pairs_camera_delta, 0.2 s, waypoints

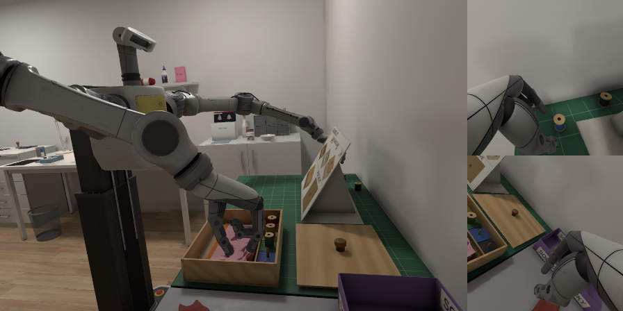R 11 158 493, 8 98 20, 99 -10 13, 10, tips 16 32 134, 17 69 135, 7 47 80, -11 43 71. L 485 28 1347, 3 97 -24, -99 6 9, 27, tips 14 -21 134, 16 -81 135, 7 -47 80, -11 -44 72. Base. Camera 430, -8 -98 -21

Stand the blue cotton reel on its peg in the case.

R: position x=+0 y=+0 z=+0 grip=+1 thumb thumb_x=+0 thumb_y=+0 thumb_z=+0 index index_x=+0 index_y=+0 index_z=+0 middle middle_x=+0 middle_y=-1 middle_z=+0 ring ring_x=+0 ring_y=+0 ring_z=+0 | L: position x=+24 y=+4 z=-6 rotation rx=+0.1 ry=-1.7 rz=-0.8 thumb thumb_x=+0 thumb_y=-1 thumb_z=+0 index index_x=+0 index_y=+0 index_z=+0 middle middle_x=+0 middle_y=+0 middle_z=+0 ring ring_x=+0 ring_y=+0 ring_z=-1 | base forward=+0 left=+0 turn_left=+0.0
